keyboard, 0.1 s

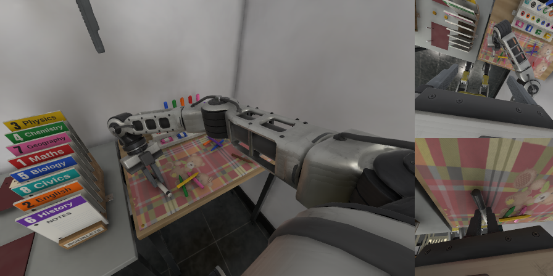R -166 437 296, 37 87 -33, 67 -1 75, 13. L -220 40 241, 0 100 0, 81 0 58, 110. Base. Head -36 40. Camera 459, 0 64 77, 100 0 0

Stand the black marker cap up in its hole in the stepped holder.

R> a2 r12 w10 i4 e1 j1 x3
